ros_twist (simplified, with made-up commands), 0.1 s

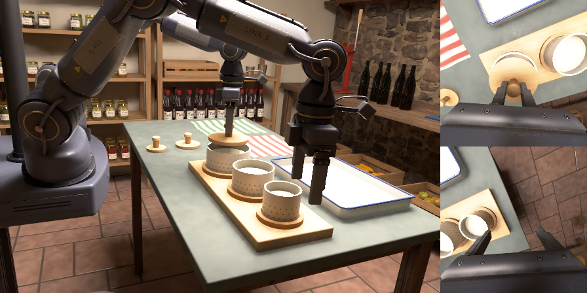R 493 -516 163, 0 0 -100, -30 -95 0, 98. L 520 -96 161, 0 0 -100, -43 -90 0, 28. Base. Camera 117 -999 417, 37 88 -31, 93 -37 5

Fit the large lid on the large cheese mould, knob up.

right_twist: {linear: {x: 0.000, y: 0.000, z: 0.000}, angular: {x: 0.00, y: 0.00, z: 0.00}}
right_gripper: {position: 0.098}
left_twist: {linear: {x: 0.002, y: -0.004, z: -0.005}, angular: {x: 0.00, y: 0.00, z: 0.00}}
left_gripper: {position: 0.000}
cmd_vel: {linear: {x: 0.000, y: 0.000}, angular: {z: 0.00}}
